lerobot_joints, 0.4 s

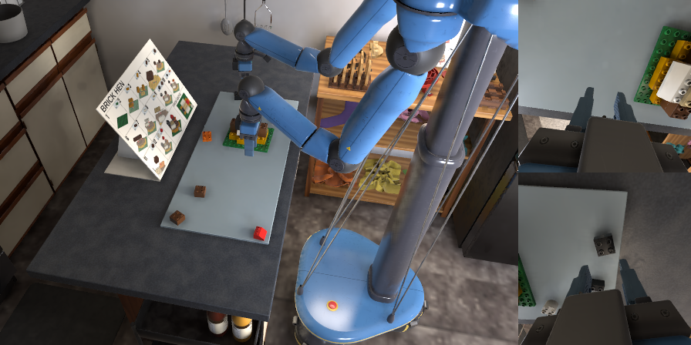R joints 12 21 83 0 -104 -26, 549 -319 977, 0 0 -100, 23 -97 0, 46. L joints -23 10 104 0 -113 23, 450 56 1002, 0 0 -100, -1 -100 0, 35. Torso joints 820. Base. Camera 251 1058 1910, 12 -70 -71, -98 -19 2
{"right_j1.pos": 12.4, "right_j2.pos": 21.0, "right_j3.pos": 83.2, "right_j4.pos": -0.2, "right_j5.pos": -104.4, "right_j6.pos": -25.8, "right_grip.pos": 49, "left_j1.pos": -23.2, "left_j2.pos": 9.6, "left_j3.pos": 104.0, "left_j4.pos": 0.2, "left_j5.pos": -113.4, "left_j6.pos": 22.7, "left_grip.pos": 37, "t1.pos": 820.1, "forward.pos": 0.0, "left.pos": 0.0, "turn_left.pos": 0.0}

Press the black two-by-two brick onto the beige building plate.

{"right_j1.pos": 11.7, "right_j2.pos": 25.3, "right_j3.pos": 73.9, "right_j4.pos": 0.1, "right_j5.pos": -99.2, "right_j6.pos": -27.2, "right_grip.pos": 49, "left_j1.pos": -10.4, "left_j2.pos": 1.2, "left_j3.pos": 112.2, "left_j4.pos": -0.1, "left_j5.pos": -113.4, "left_j6.pos": 9.8, "left_grip.pos": 37, "t1.pos": 820.1, "forward.pos": 0.2, "left.pos": -0.2, "turn_left.pos": 0.0}
